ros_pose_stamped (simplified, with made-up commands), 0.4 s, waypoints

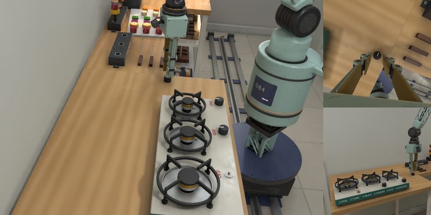R 594 -184 59, 0 0 -100, -45 -89 0, 42. Base. Camera 1414 718 743, -54 -61 -59, -78 62 7
pose: {position: {x: 0.5936, y: -0.1839, z: 0.0591}, orientation: {x: -0.973, y: 0.232, z: -0.002, w: 0.000}}
gripper: {position: 0.0417}
base: {forward: 0.0000, left: 0.0000, turn_left: 0.000}

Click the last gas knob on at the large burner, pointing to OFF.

pose: {position: {x: 0.5941, y: -0.1840, z: 0.0316}, orientation: {x: -0.973, y: 0.229, z: 0.000, w: 0.000}}
gripper: {position: 0.0416}
base: {forward: 0.0001, left: 0.0001, turn_left: 0.000}
